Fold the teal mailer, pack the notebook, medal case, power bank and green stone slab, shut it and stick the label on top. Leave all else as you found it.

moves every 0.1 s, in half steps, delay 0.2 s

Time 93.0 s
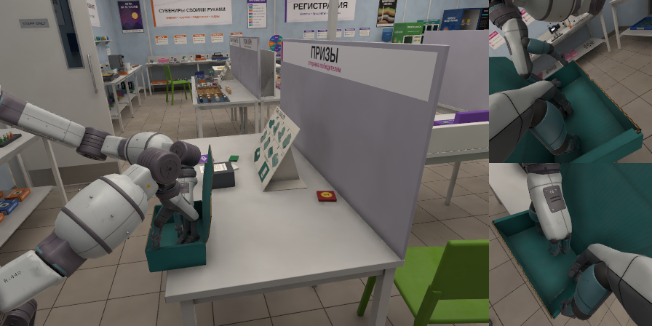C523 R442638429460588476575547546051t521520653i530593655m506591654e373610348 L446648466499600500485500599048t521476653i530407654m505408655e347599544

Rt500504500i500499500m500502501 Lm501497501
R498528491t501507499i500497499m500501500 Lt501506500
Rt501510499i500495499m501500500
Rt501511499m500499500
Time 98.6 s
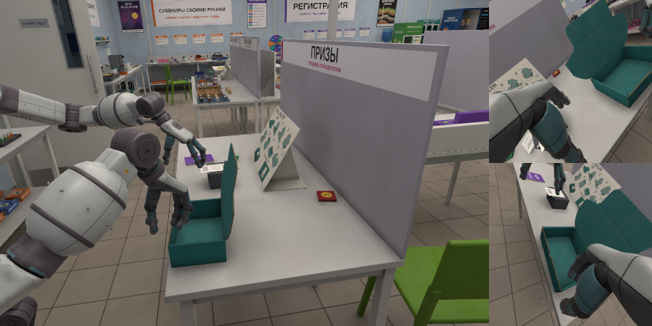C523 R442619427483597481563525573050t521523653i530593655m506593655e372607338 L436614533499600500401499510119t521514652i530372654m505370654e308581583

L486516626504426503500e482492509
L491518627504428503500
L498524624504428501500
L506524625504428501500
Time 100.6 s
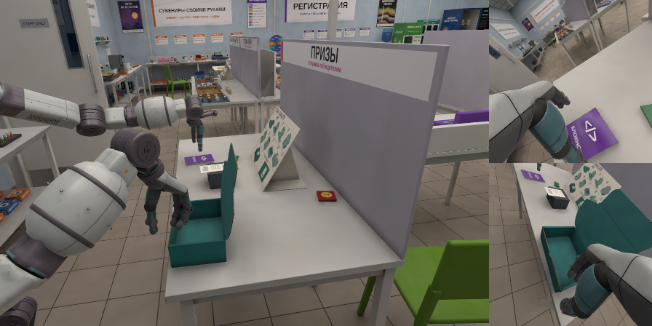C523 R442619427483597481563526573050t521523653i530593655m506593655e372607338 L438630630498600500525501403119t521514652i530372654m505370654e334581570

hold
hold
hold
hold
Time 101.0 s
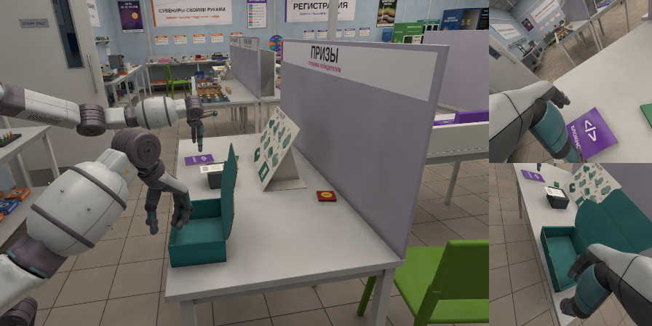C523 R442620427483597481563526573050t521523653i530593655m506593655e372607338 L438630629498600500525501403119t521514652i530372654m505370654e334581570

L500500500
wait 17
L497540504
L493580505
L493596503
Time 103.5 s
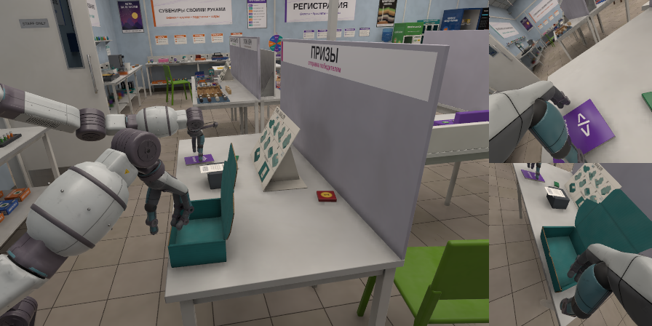C523 R442620427483597481563526573050t521523653i530593655m506593655e372607338 L437646630498600500525500403119t521514652i530372654m505370654e335586567

hold
L500510500m501500501
hold
hold
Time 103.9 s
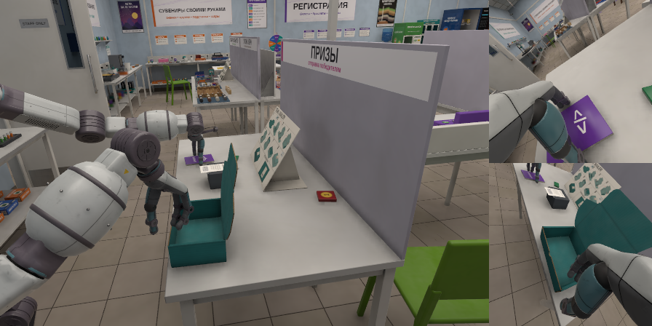C523 R442620427483597481563526573050t521523653i530593655m506593655e372607338 L437650630498600501525502403119t521514652i530372654m506370654e335587566

Lm500500501
hold
Lt501500500m500500501
Lt500492502i500501500m500503501
Lt500489502i500505500m500506500
Lt500486501i500507500m500510500
Lt500485501i500506499m500513500
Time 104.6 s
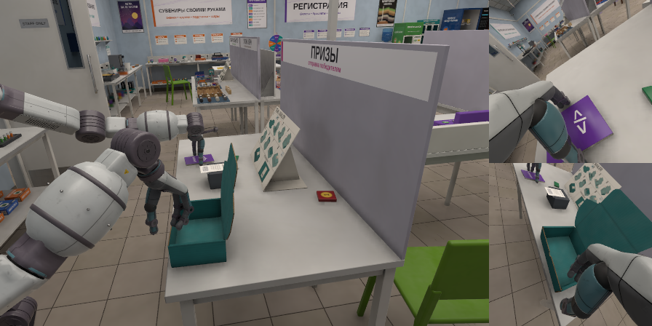C523 R442620427483597481563526573050t521523653i530593655m506593655e372607338 L437650630498600502526502403119t521513652i530374655m506370654e335587566

Lt501487501i500506499m500513501
Lt501496501i500497500m500506501
Lt501493501i500501501m500501501
Lt500488502i500506502m500502501
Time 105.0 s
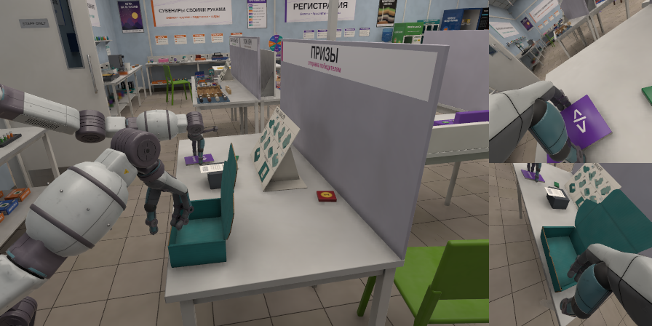C523 R442620427483597481563526573050t521523653i530593655m506593655e372607338 L437649630499600500525501403102t521502653i529381655m506379654e335587566

Lt501483502i500508501m500503501
Lm500504501
Lt501485501
Lm500505500
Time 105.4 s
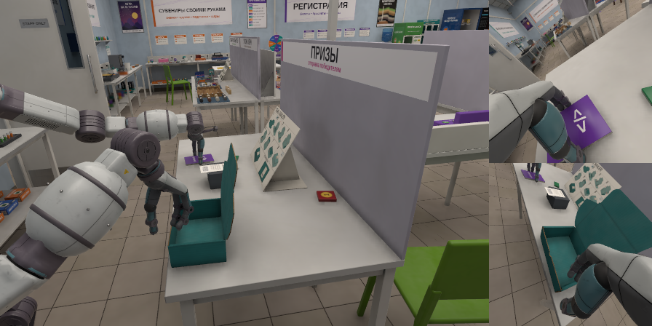C523 R442620427483597481563526573050t521523653i530593655m506593655e372607338 L437649630499600500525500403101t521501653i530380655m505379654e335587566

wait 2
R509500453 L500500500
R517502403 L500482500
R521500372 L500454500e493484517
R515500381 L501424496e491476523
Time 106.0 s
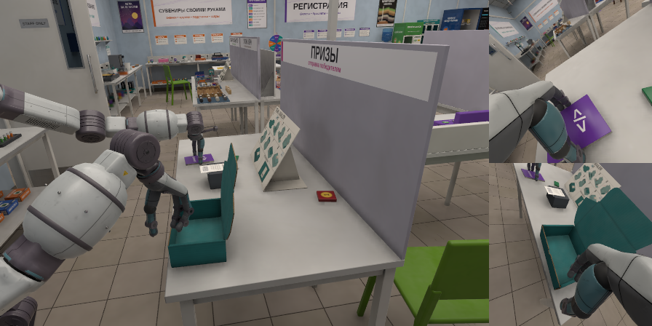C523 R443620421483597480563526573050t521523653i530593655m506593655e372607336 L437649630498600500525500403100t521500653i530380655m505380654e335587566

R509498424 L500418488502506500500e483478525
R503502472 L500428478502516500500
L505442466504528503500
L506448458506536503500
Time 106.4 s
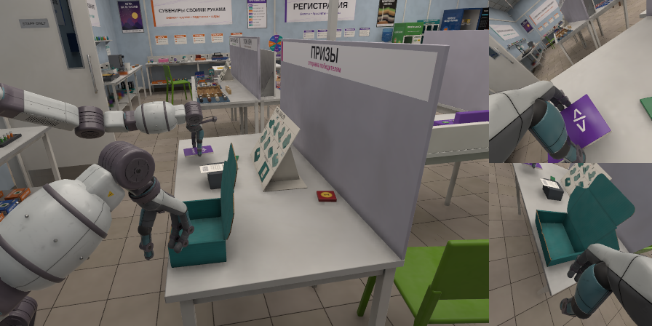C523 R446619402483597481563525573050t521523653i530593655m506593655e366604321 L437635628499600501523502403100t521500653i530380655m505380654e333584570

L506452448506542503500
R498500498 L505450446506542501500
L505450446504542501500
L504450448504540501500
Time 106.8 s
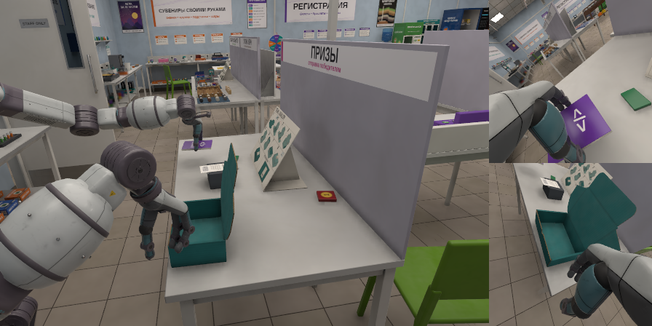C523 R446620402483597481563526573050t521523653i530593655m506593655e366604321 L438625620498600506497506400100t521500653i530380655m505380654e324583575

L504452448504540501500
L506454448506542501500e466476526
L506452448506542503500
L504450448506542503500
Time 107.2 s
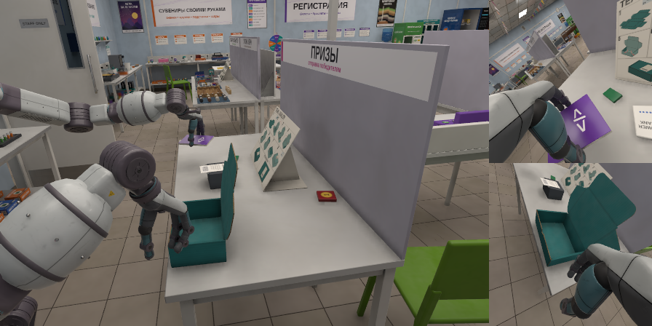C523 R446620402483597481563526573050t521523653i530593655m506593655e366604321 L439615609500599511470511405100t521500653i530380655m505380654e316580580

L505450446504542501500
L504454448504540501500
L504454448504540501500
L506456448506542501500
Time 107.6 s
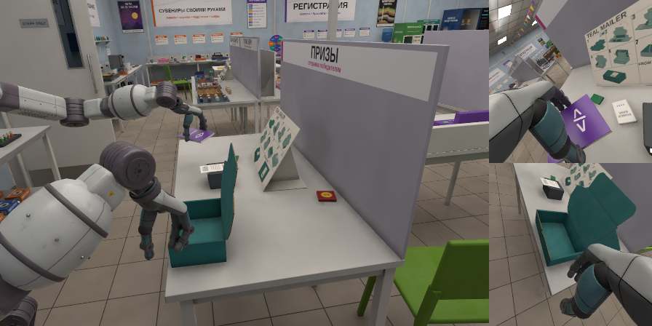C523 R446620402483597481563526573050t521523653i530593655m506593655e366604321 L440605599502599516443515419100t521500653i530380655m505380654e311576585

L506460446506542501500
L505464446504540501500t500487501i500509502m501505501
L505466446504540501500e485474513
L505470446506542501500
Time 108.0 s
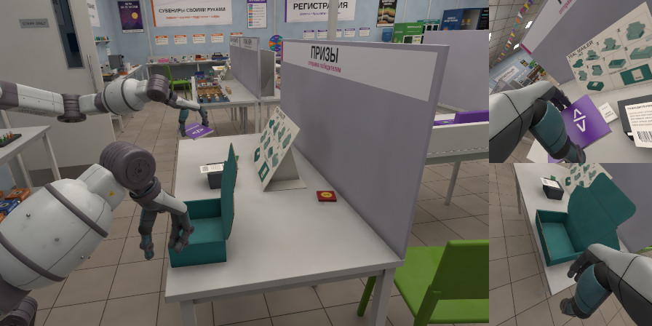C523 R446620402483597481563526573050t521523653i530593655m506593655e366604321 L441596586507598520421518442100t521500653i530380655m506380654e306571588

L507472444506542501500
L505480444504540501500
L508480440504540501500
L506482436506542501500
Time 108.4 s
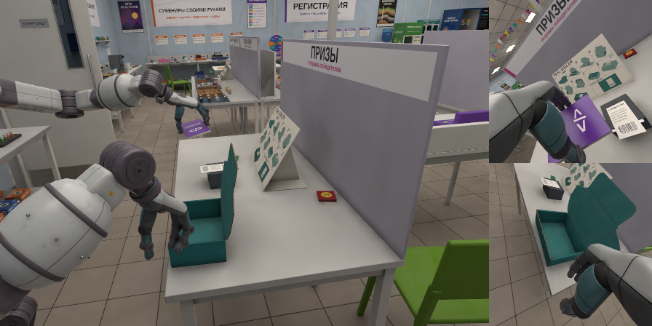C523 R446620402483597481563526573050t521523653i530593655m506593655e366604321 L442591577511597523409519464100t521500653i530380656m506380655e304567590

L509486424506542501500
L508490416506540501500
L510498408504540503500
L510506408504542503500
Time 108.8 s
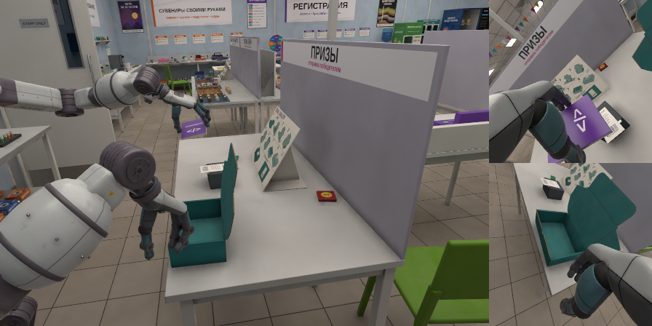C523 R446620402483597481563526573050t521523653i530593655m506593655e366604321 L444587560518596523402519496100t521500653i530380656m506380655e305566590

L510514406506542501500e524508490
L511520404506542501500
L511526404506540501500
L511532404504540501500
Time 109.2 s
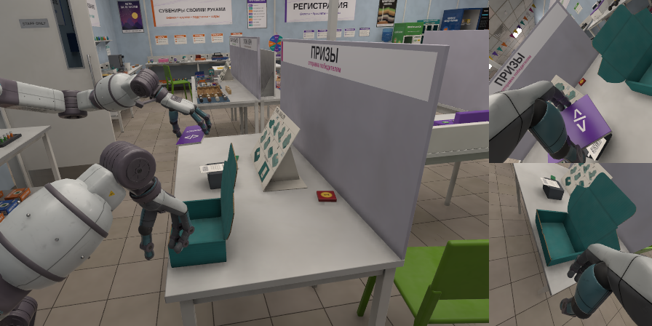C523 R446620402483597481563526573050t521523653i530593655m506593655e366604321 L446589544522595522404517522100t521500653i530380656m506380655e308568589

L511534400504540501500
L511534402506542501500
L513534403506542501500
L511536402506542503500
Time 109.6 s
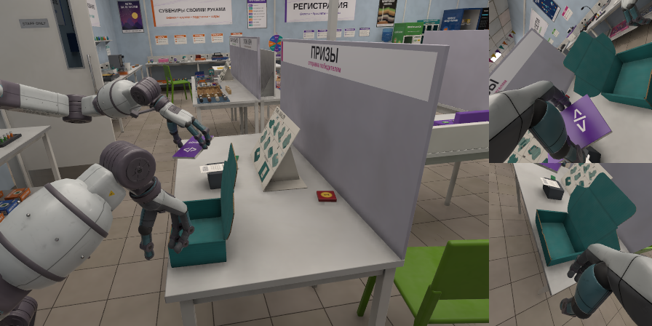C523 R446620402483597481563526573050t521523653i530593655m506593655e366604321 L448595524527594520414515548100t521500653i530380656m506380655e315572585

L511536402506540503500
L511532402506540501500
L511534402506540501500e552514465
L511534402506542501500
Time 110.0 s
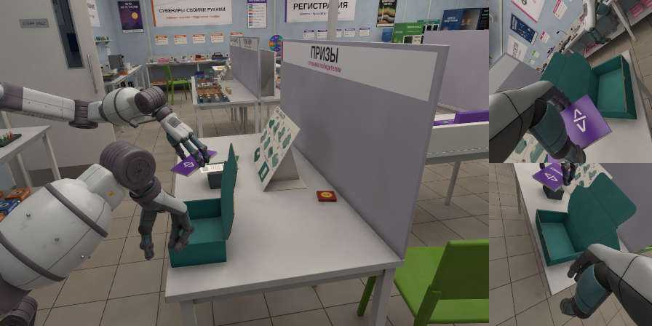C523 R446620402483597481563526573050t521523653i530593655m506593655e366604321 L451602504531594516431511572100t521500653i530380656m506380655e324577578

L511532402506542501500
L511534402506540503500
L511534402506540503500
L511534402506540501500
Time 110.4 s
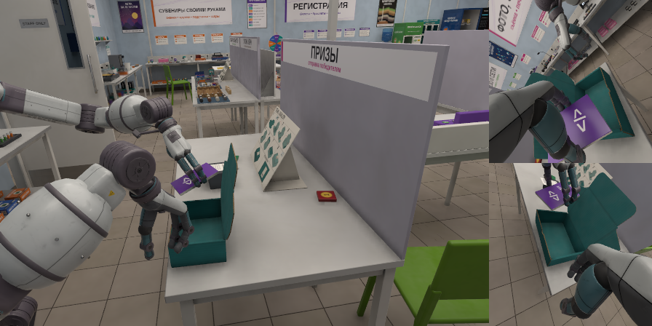C523 R446620402483597480563526573050t521523653i530593655m506593655e366604321 L453609484534593511455506589100t521500653i530380656m506380655e335580571

L511534402506540501500
L510530408504538501500
L506520440504526501500
L505506476t501487501i499509501m499504500
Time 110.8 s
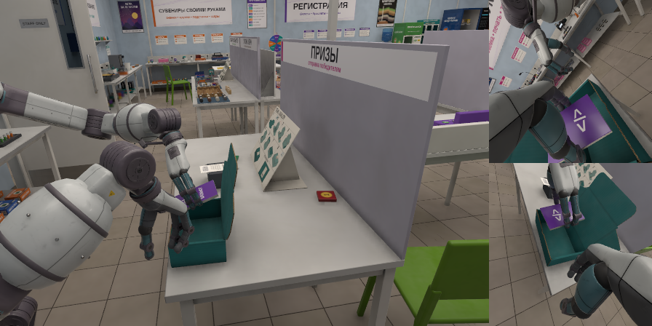C523 R446620402483597480563526573050t521523653i530593655m506593655e366604321 L456616464536593506481501598100t521500653i530380656m506380655e347583559

hold
L497500504
hold
hold
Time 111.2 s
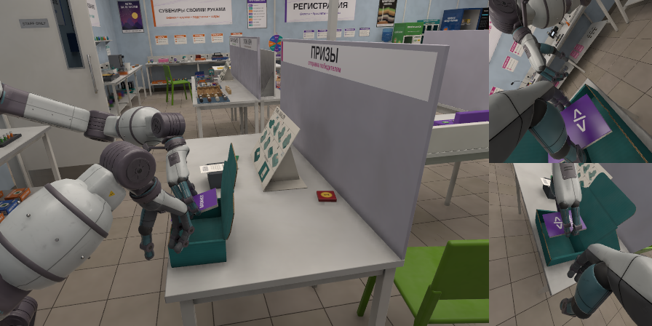C523 R446620402483597481563526573050t521523653i530593655m506593655e366604321 L456618459536593504489500599100t521500653i529380655m505380655e352584554

hold
R498498498 L500498500
hold
hold
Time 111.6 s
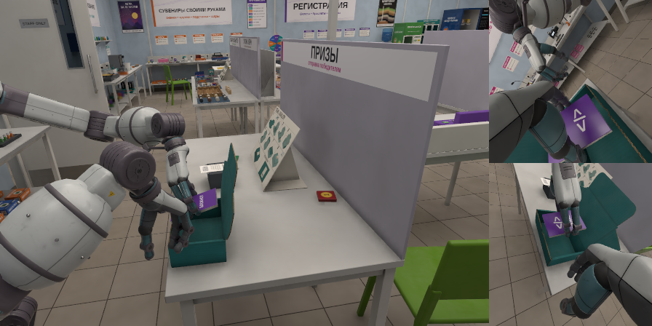C523 R446620402483597481563526573050t521523653i530593655m506593655e366604321 L456618459536593504489500599100t521500653i529380655m505380655e352584554

hold
hold
L504530499500500498500
L506560499501502494500
L504580499501502494500
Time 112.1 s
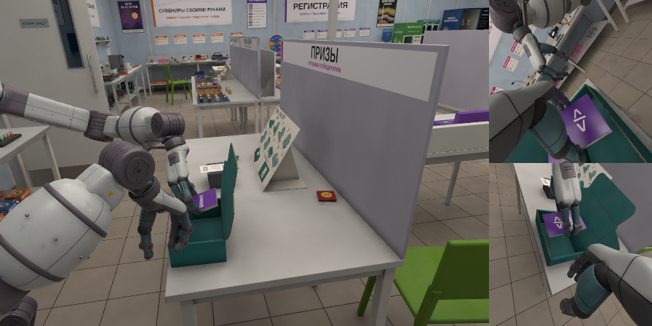C523 R446619402483597481563526573050t521523653i530593655m506593655e366604321 L456618459536593504489500599100t521500653i529380655m505380655e352584554

L504570501
L502564502499500506500e498514489
L504558503497500518500
L508548502497500528500
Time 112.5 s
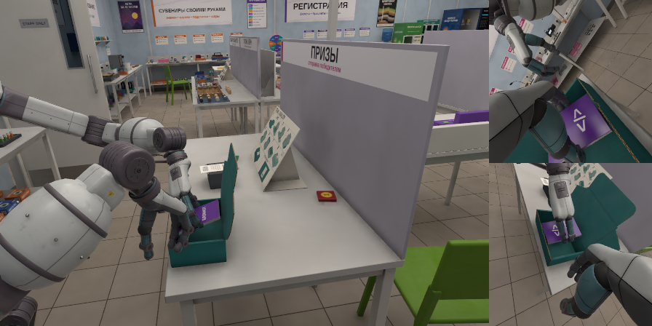C523 R446619402483597481563526573050t521523653i530593655m506593655e366604321 L458633459538592504490500599100t522500653i529380655m505380655e349590551

L508544500497500536500t499487501i500509501m501504500
L510538500496500540500
L512532500496500540500
L510526500497500528500
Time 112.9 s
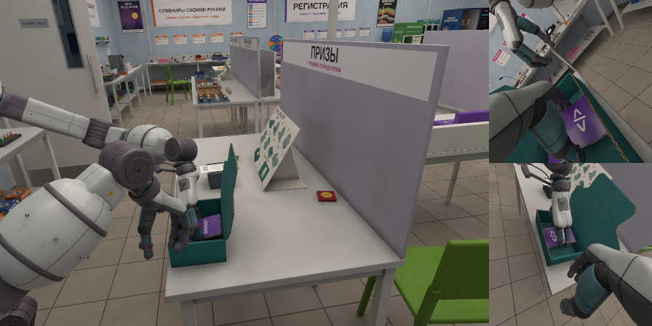C523 R446619402483597481563526573050t521523653i530593655m506593655e366604321 L458643459519598502490500600100t521500653i530380655m506380655e356590544

L508522500499500514500
hold
L502504500
hold
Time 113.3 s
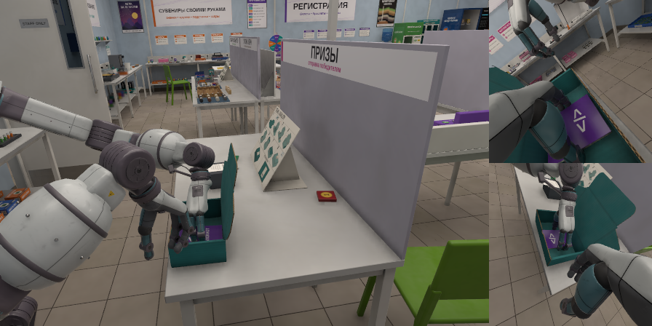C523 R446619402483597481563526573050t521523653i530593655m506593655e366604321 L459648459502600500490501600100t520500653i530380655m506380655e361590538

hold
R508500451 Lt501490501i500507501m500503500
R515500401 L500502502t500497500i500502500m500501500
R520500367 Lt500501500i500499500m500500501
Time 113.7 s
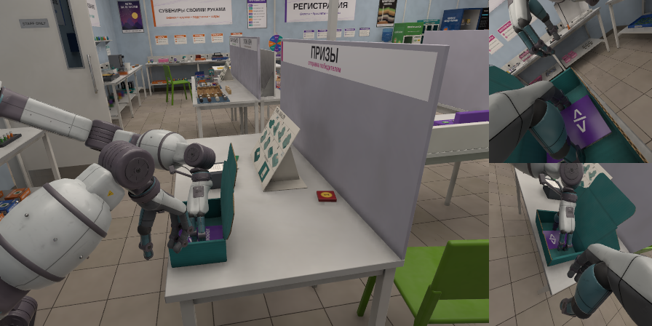C523 R446619402483597481563526573050t521523653i530593655m506593655e365603319 L460648459502600499490501600100t520500653i530380655m506380654e361590537

R518500375 L498496498m500499500
R515500405 L496468499i500499500
R511500443 L494434499500498500500t500501500i500499500m500498500
R505500474 L484400499501490494500t500505500i500497500m500497500e491468545
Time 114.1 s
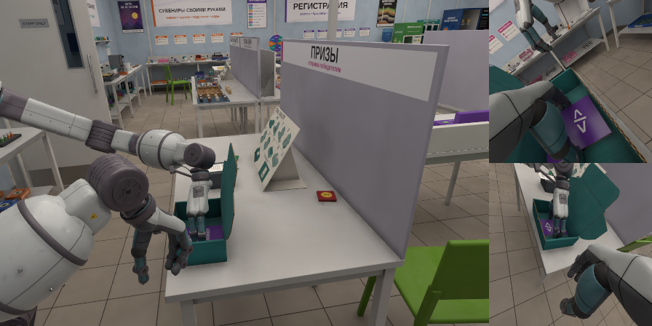C523 R449619380483597481563525573050t521523653i530593655m506593655e359599308 L459648459502600500490501600103t520503653i530379655m506379655e361590538

L470388496502484488500t501508500i500494499m500494500e480466559
L471378500502484488500t501509499i500494499m500493500e481462557
L481374502502488492500i500495499e494458542
L498376510501492496500e509452526
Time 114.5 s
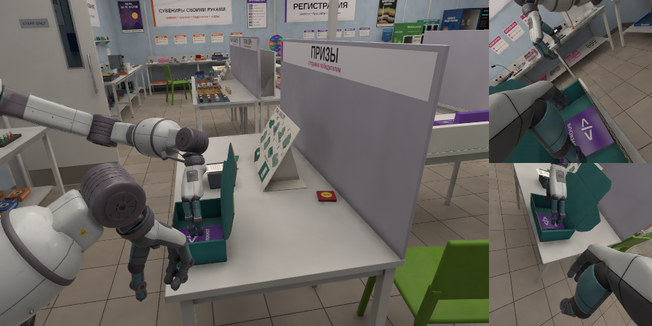C523 R450620372483597481563526573050t521523653i530593655m506593655e357597304 L456631459506600501484500599112t520508653i530375655m506375654e359585545

L509378516e519448516
L515376519i500501500e524444511
L515376519e527442505
L515374519e528440503
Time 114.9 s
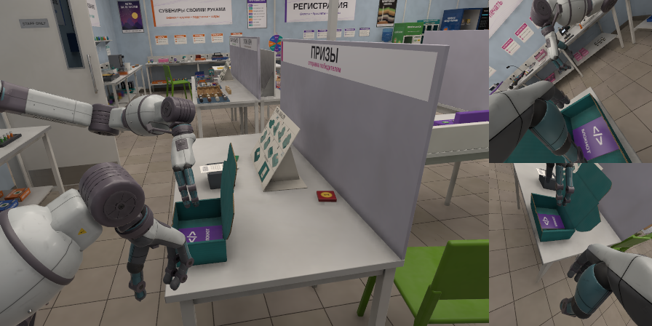C523 R450619372483597481563526573050t521523653i530593655m506593655e357597304 L455606461511599503478500598119t521513652i530370653m506370654e359576552

L516374523e528438501
L523384537e524440501
L534396554e522440502
L547416574
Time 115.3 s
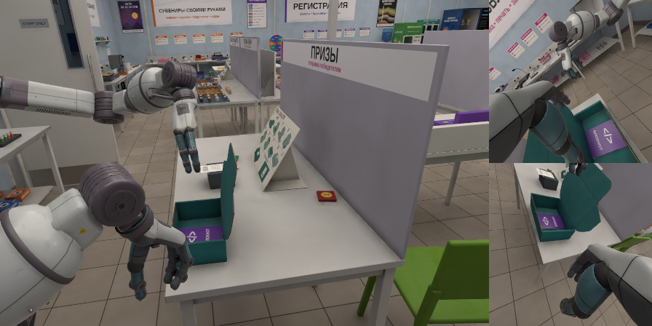C523 R450619372483597481563526573050t521523653i530593655m506593655e357597304 L457581465510599502478500598119t521513652i530371654m506370654e365564553

L556436590
L562450600
L559460595
L539476563
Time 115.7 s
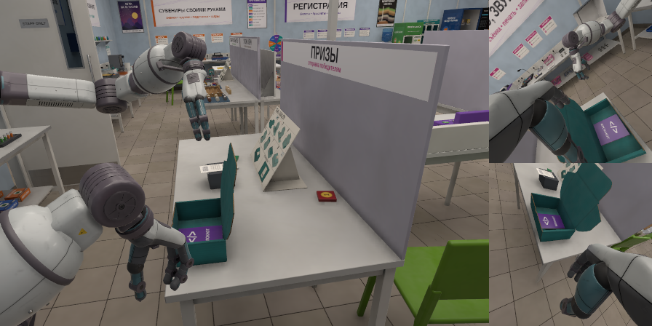C523 R450619372483597481563526573050t521523653i530593655m506593655e357597304 L465563478510599502478500598119t521513652i530371654m506370654e369553553

hold
hold
hold
hold
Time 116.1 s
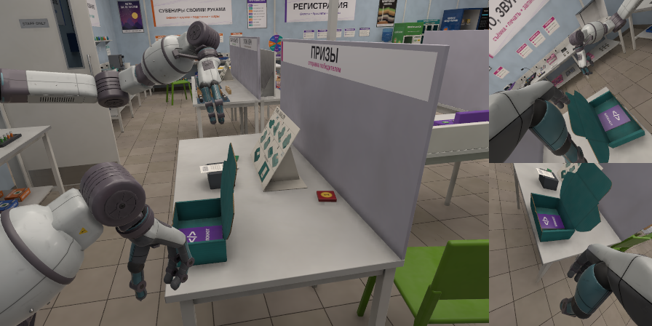C523 R450619372483597481563526573050t521523653i530593655m506593655e357597304 L473557491510600502478500598119t521513652i530371654m506370654e371547552

hold
hold
R500500502 L502502502
hold
hold
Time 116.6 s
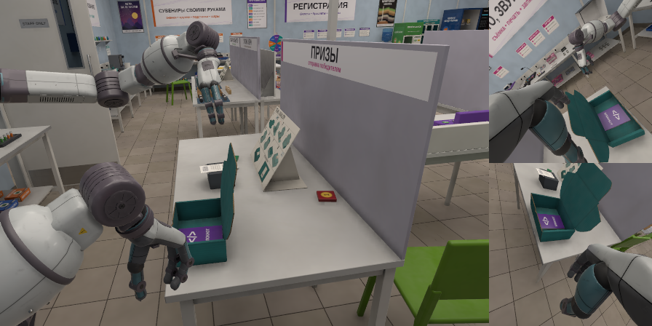C523 R450619372483597481563526573050t521523653i530593655m506593655e357597304 L473557491510599502478500598119t521513652i530371654m506370654e371547552

hold
B503500500
B510499500
B521498500
L506506501 B534497501
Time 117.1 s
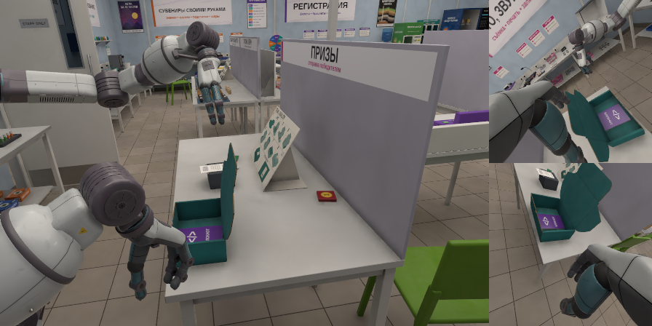C523 R450619373483597481563526573050t521523653i530593655m506593655e359597304 L474557492510599502478500598119t521513652i530371654m506370654e372547553

B545497501
B555496501
B562496500
B567495501
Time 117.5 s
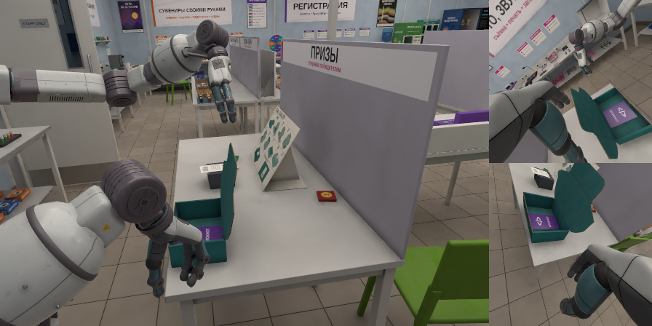C523 R462619374484597481563525573050t521523653i530593655m506593655e369597305 L485556493511599502478500598119t521513652i530371654m506370654e382548554

B570495501
B571494501
B570494501
B567495501
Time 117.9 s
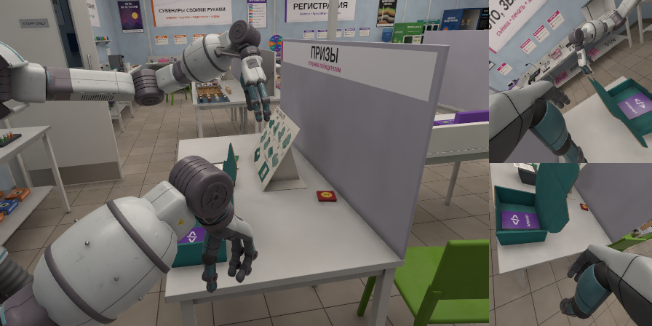C523 R489619376483597481563526573050t521523653i530593655m506593655e396597307 L511557496510599502478500598119t521513652i530371654m506370654e409548556

B561496501
B554496501
B545496501
B535497500
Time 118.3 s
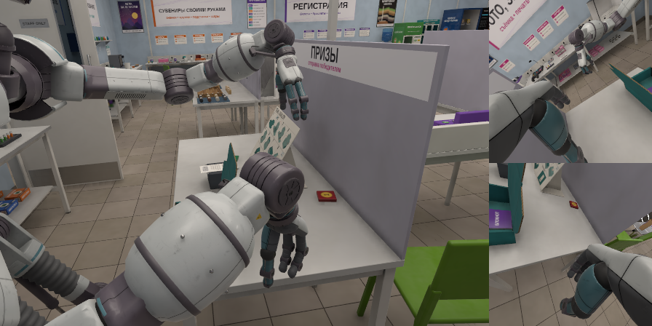C523 R517620379483597481563526574050t521523653i530593655m506593655e424597310 L539558498510599502478500597119t521513652i530371654m506370654e436548558

B523498500
B511499500
hold
hold
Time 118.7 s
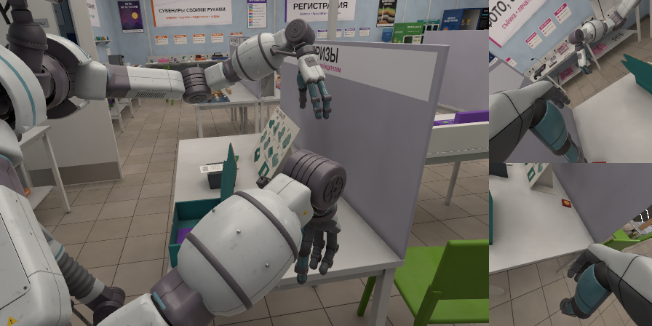C523 R532620380483597480563526574050t521523653i530593655m506593655e439597311 L555558500510600502478500597119t521513652i530371654m506370654e451548560

hold
hold
hold
hold
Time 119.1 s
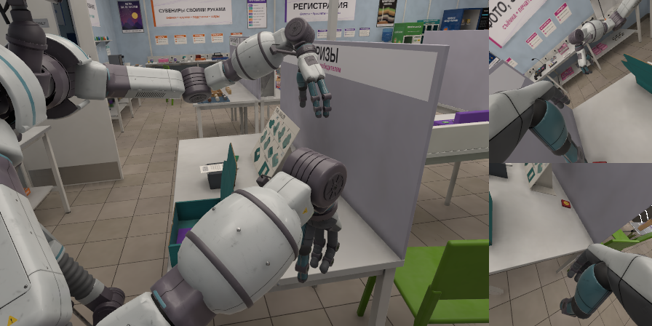C523 R531619380483597481563526574050t521523653i530593655m506593655e439597311 L554557500510599502477500597119t521513652i530371654m506370654e451548560

hold
hold
hold
hold
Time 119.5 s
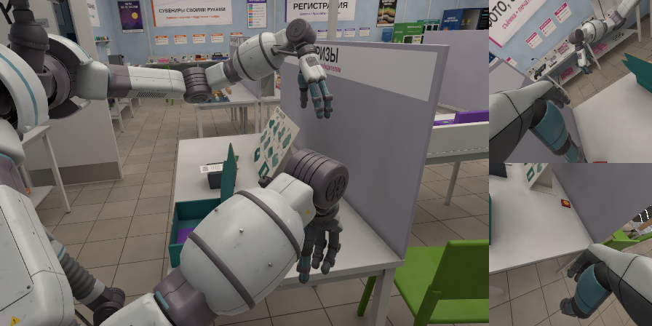C523 R532619380483597480563526574050t521523653i530593655m506593655e440597311 L554557500510599502477500597119t521513652i530371654m506370654e451548560

Le499492504
Le493474515
Le489456522
Le489446526
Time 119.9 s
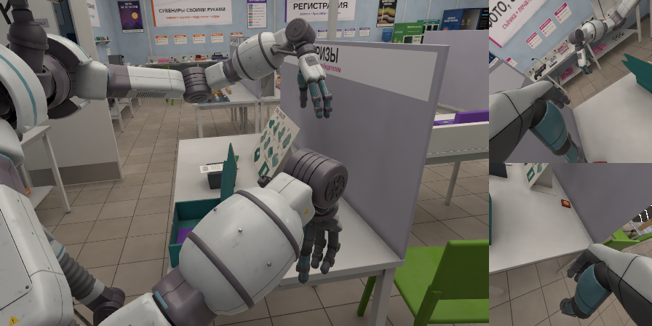C523 R532619380483597481563526574050t521523653i530593655m506593655e440597311 L555558500510599503477500597119t521513652i530371654m506370654e451546561

Le489446524
Le488450522
Le488446518
Le491444515
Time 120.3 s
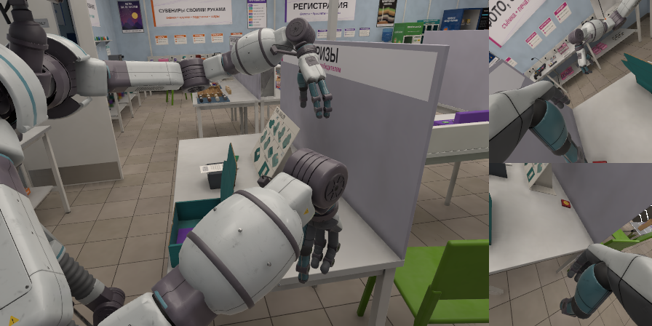C523 R532619380483597480563526574050t521523653i530593655m506593655e440597311 L554557500510599503477499597119t521513652i530371654m506370654e449537565

Le491444513
Le490446510
Le493456507
hold
